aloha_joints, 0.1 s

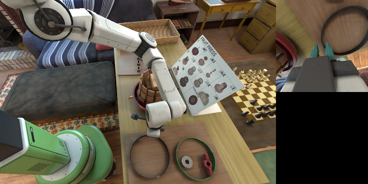R joints 1 59 105 106 -55 -86 -69, 488 -329 81, 1 1 -100, -68 -73 -1, 26. Torso joints 552. Base. Camera 330 -452 705, 32 48 -82, 82 -57 -1
[0.013, 1.021, 1.835, 1.846, -0.968, -1.506, -1.205, 0.27, 0.552, 0.000, 0.000, 0.000]

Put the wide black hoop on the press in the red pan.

[0.007, 1.009, 1.847, 1.830, -0.952, -1.489, -1.194, 0.27, 0.552, 0.000, 0.000, 0.000]
